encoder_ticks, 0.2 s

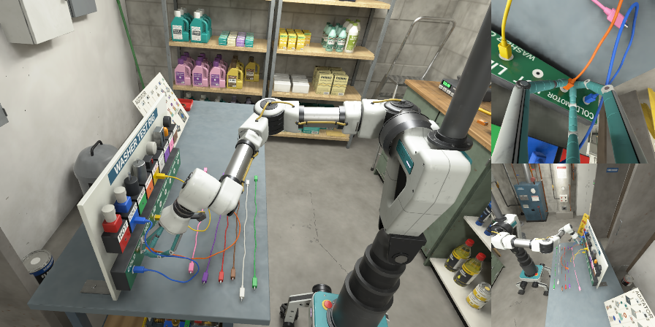R joints 90 6 -103 87 53 -68 -9, 715 155 80, 51 11 -85, -20 98 1, 4, tips 0 -18 196, 2 2 199, -4 2 200. Torso joints 297. Base. Camera 395 642 783, 10 -81 -57, -99 -16 6
3067,2118,871,3039,2656,1277,1947,4,0,-18,196,2,2,199,-4,2,200,297,0,0,2048

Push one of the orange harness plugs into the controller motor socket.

3065,2104,873,2998,2666,1290,1921,72,0,18,181,-47,-27,161,47,-27,162,297,0,0,2048
